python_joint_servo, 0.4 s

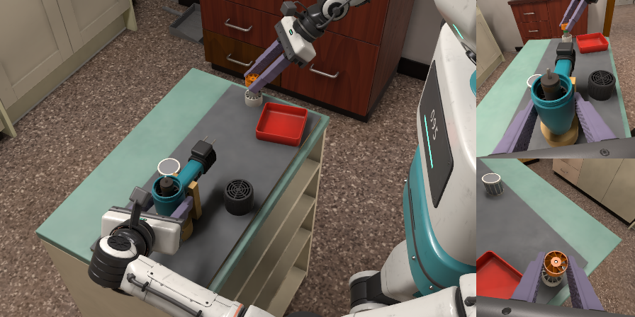R joints 52 101 -83 114 -86 15 -12, 443 -444 857, 66 22 -71, 32 -95 0, 36. L joints 51 4 -27 54 80 -85 105, 561 -54 885, -10 -84 -53, -99 12 -1, 59. Torso joints 343. Base. Camera 333 553 1721, 10 -65 -75, -99 -12 -3
right.servo_j([0.909, 1.768, -1.448, 1.990, -1.510, 0.271, -0.208])
right.gripper.move(0.036)
left.servo_j([0.895, 0.070, -0.476, 0.936, 1.392, -1.478, 1.827])
left.gripper.move(0.059)
torso.move(0.343)
base.move(0.000, 0.000, 0.000)

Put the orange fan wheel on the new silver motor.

right.servo_j([0.889, 1.720, -1.452, 1.947, -1.536, 0.298, -0.195])
right.gripper.move(0.000)
left.servo_j([0.904, 0.065, -0.475, 0.917, 1.397, -1.483, 1.821])
left.gripper.move(0.049)
torso.move(0.342)
